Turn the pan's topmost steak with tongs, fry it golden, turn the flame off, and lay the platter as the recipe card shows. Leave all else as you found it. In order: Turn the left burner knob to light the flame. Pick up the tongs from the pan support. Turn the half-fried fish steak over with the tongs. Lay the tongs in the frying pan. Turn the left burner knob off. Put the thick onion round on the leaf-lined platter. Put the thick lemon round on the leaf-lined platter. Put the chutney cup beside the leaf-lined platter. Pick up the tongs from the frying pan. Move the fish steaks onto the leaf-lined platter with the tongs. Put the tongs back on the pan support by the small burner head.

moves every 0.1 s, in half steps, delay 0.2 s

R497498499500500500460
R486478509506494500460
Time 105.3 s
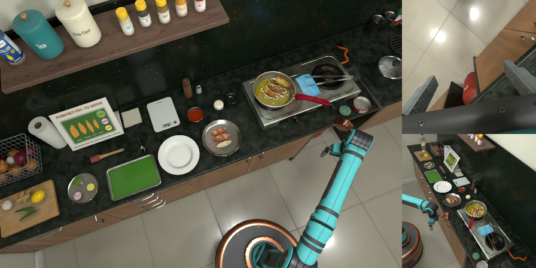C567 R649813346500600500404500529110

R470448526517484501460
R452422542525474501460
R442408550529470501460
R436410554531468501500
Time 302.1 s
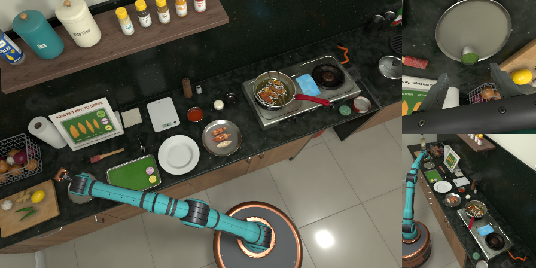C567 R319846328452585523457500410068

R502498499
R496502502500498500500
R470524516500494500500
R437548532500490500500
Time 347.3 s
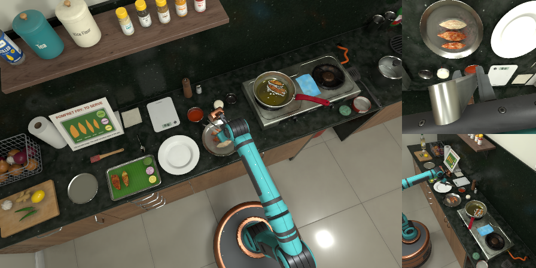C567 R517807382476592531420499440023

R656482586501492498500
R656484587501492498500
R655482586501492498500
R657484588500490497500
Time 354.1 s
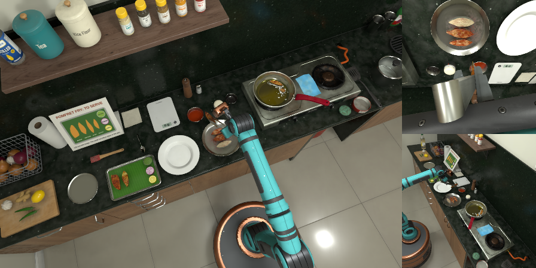C567 R516801380479592531419501441019

R348516410499508502500
R345516411499508502500
R345516411499510502500
R344516411501510503500
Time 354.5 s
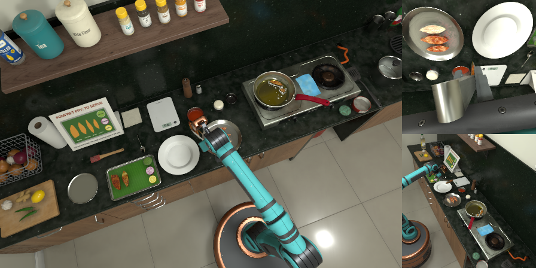C567 R491804366480592533416501446019

R346516411501510503500
R346516410499510502500
R346516410499510502500
R344516410499510502500
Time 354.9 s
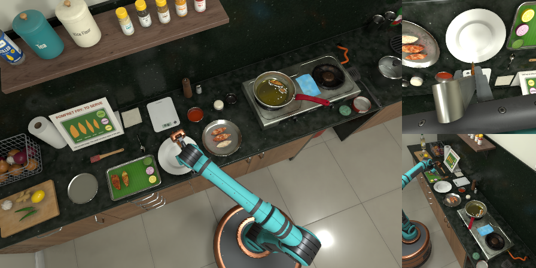C567 R466807351482592534413501451019

R346516410499508502500
R346518411499508502500
R347522412499510502500
R351530413499510502500
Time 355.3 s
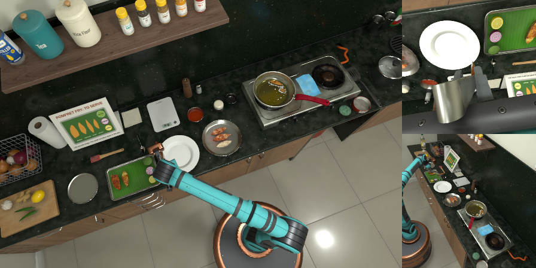C567 R441810337484592535410501456019

R358546417499510502500
R368566423499508502500
R376586428499508502500
R383604433500506500500
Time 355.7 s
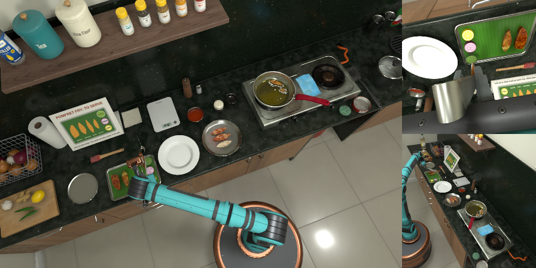C567 R416816323486592536408501462019

R405594447500506500500
R442562467
hold
hold
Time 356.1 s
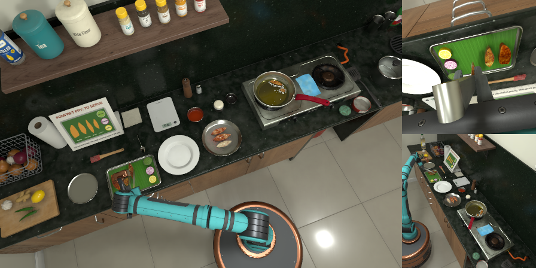C567 R397833312488592536406501465019

hold
hold
hold
hold
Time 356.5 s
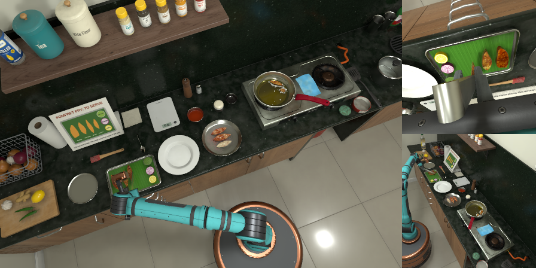C567 R396834312487592536406501466019

R505496498
R507496498
hold
hold
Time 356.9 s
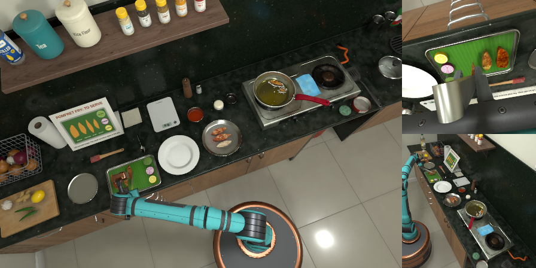C567 R396834311488592536406501466019

hold
R501526496
R501552496501500503500
R500564494
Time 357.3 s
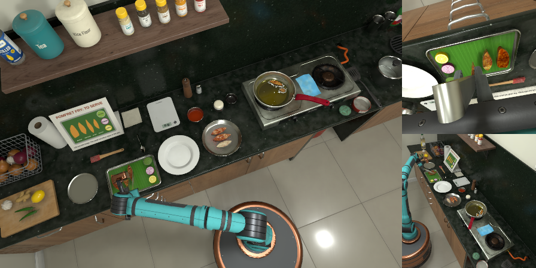C567 R396835312487592536406501466019

R501552496
R501540496
R503534499
R503522499
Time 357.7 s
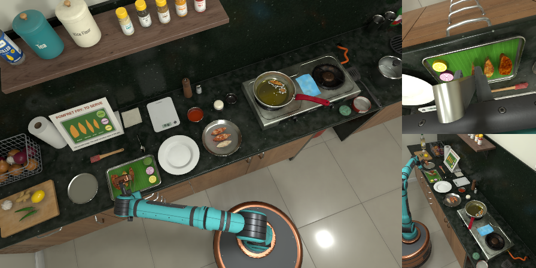C567 R396844311487592536406500466019

hold
hold
hold
R503498499500500500510
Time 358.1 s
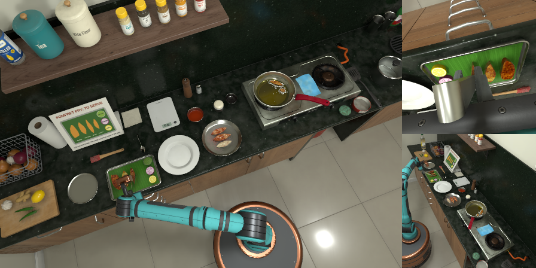C567 R396849311487592536406500466019

R503498499500500500506
hold
R503496499
R503492499500500500497
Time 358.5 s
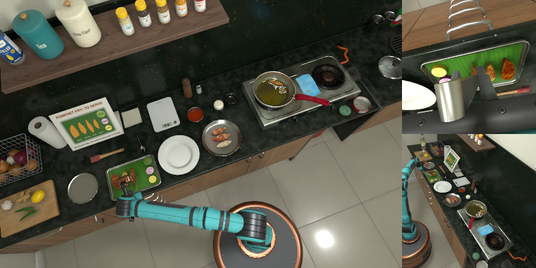C567 R396849311487592536406500466026

R503476499
R503456499
R504428499
R513406505
